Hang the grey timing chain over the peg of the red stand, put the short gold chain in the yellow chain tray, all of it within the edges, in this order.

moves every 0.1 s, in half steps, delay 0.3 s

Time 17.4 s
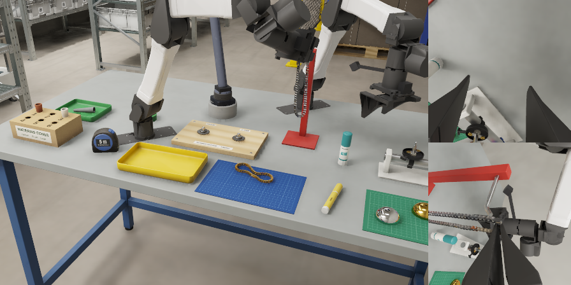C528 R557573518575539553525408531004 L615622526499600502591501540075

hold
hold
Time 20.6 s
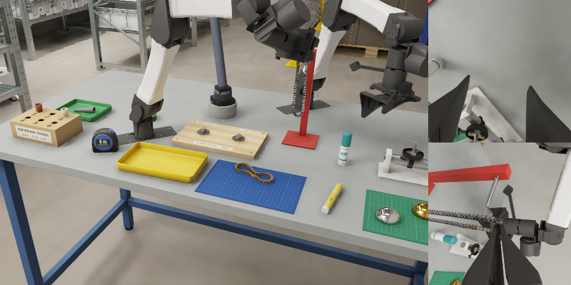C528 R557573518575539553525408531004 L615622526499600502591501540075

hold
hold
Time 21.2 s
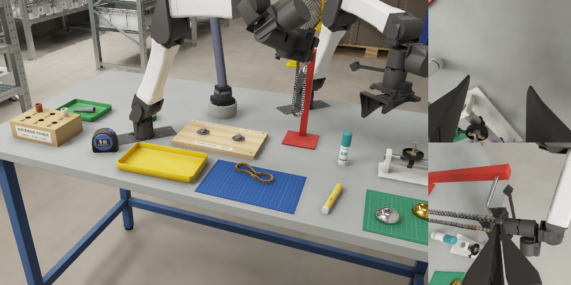C528 R557573518575539553525408531004 L615622526499600502591501540075

hold
R503494505
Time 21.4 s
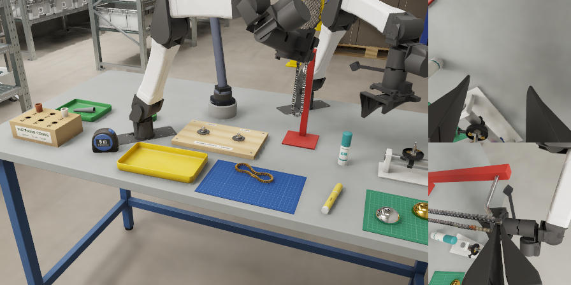C528 R557573518575539553525408531004 L615622526499600502591501540075

R509496510
R516498517
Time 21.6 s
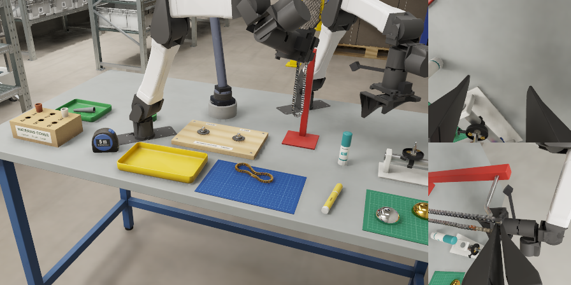C528 R557573518575539553525408531004 L615622526499600502591501540075

R522500521
R522502521
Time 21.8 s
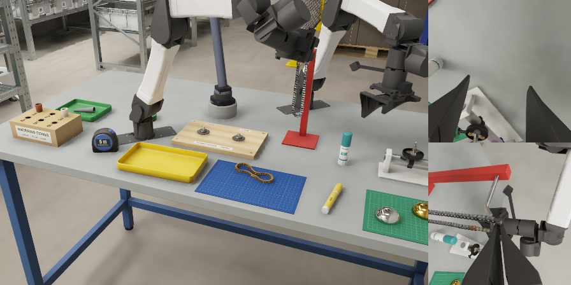C528 R557573518575539554525408531004 L615622526499600502591501540075

R522502521
R520502522
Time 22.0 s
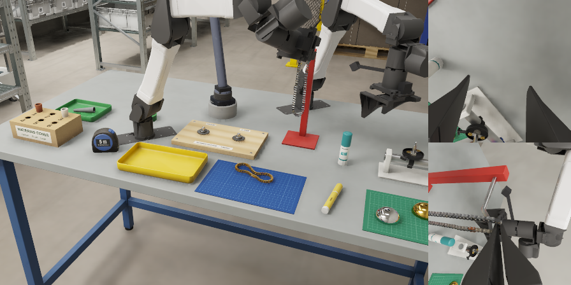C528 R559572520575538554524408531004 L615622526499600502591501540075

R519504526497500505500
R516506531494500510500
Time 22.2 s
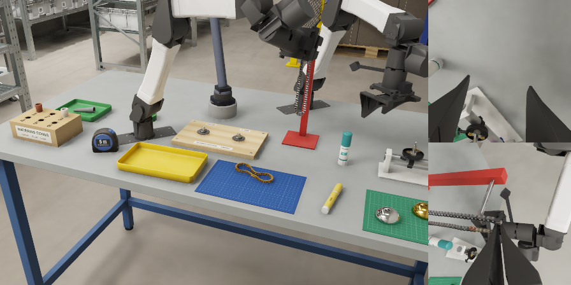C528 R560573521575538554524408531004 L615622526499600502591501540075

R513508538489500515500
R512512540486500518500
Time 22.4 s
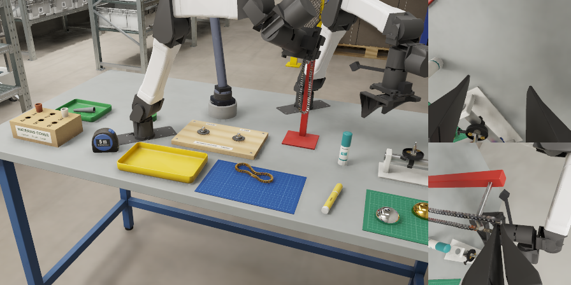C528 R562573523575538554524408531004 L615622526499600502591501540075

R510518533486500518500
R508524523488498517500
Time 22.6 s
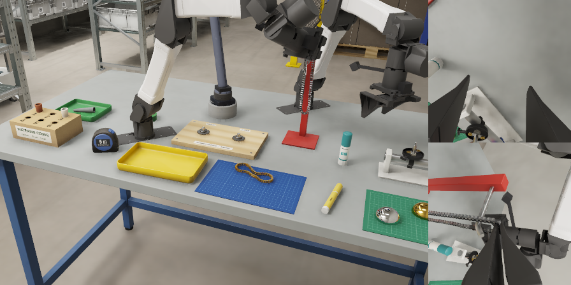C528 R563574526573542553528410533004 L615622526499600502591501540075

R505518513491498513500
hold
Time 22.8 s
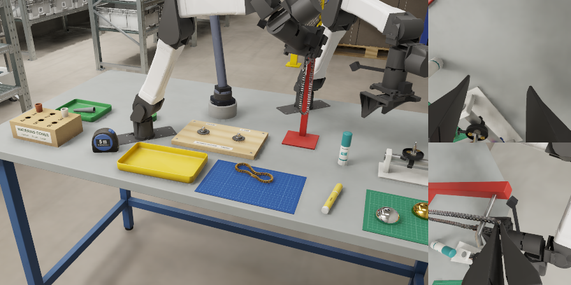C528 R564576529571549551534413537004 L615622526499600502591501540075

hold
R500496502500500498500
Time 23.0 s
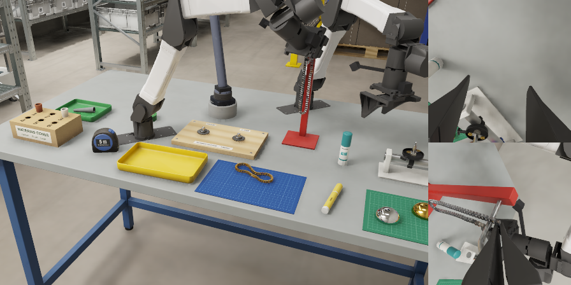C528 R564577531569553550537416539004 L615622526499600502591501540075

hold
hold
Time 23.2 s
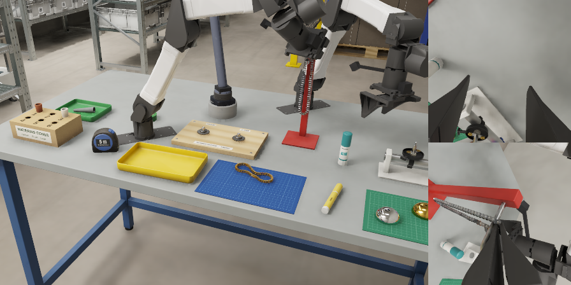C528 R565579531567557549540418541004 L615622526499600501591501540075

hold
hold
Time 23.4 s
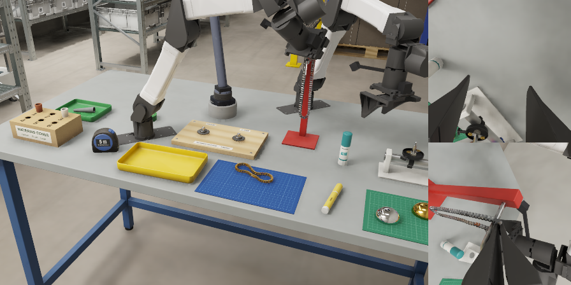C528 R565579531567557549540418541004 L615622526499600502591501540075

hold
hold
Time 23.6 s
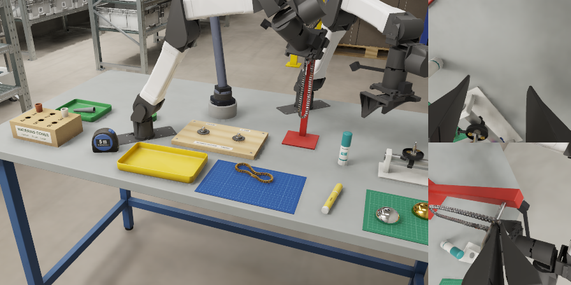C528 R565579531567557549540418541004 L615622526499600502591501540075

hold
hold
